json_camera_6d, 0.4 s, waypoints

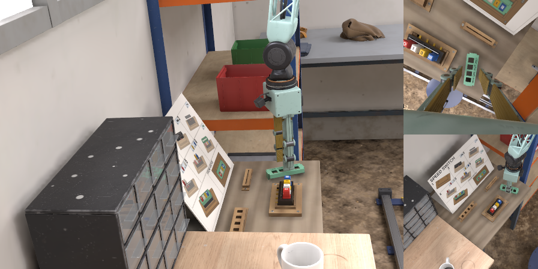R 259 74 1654, 10 92 39, -19 -37 91, 56. Camera 804, -10 -91 -39
{"arm": {"position": [0.259, 0.074, 1.654], "rotation": [-0.976, 0.169, -0.139, -0.193, -0.365, 0.911], "gripper": 0.056}}

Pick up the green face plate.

{"arm": {"position": [0.261, 0.096, 1.663], "rotation": [-0.976, 0.170, -0.140, -0.194, -0.366, 0.910], "gripper": 0.056}}
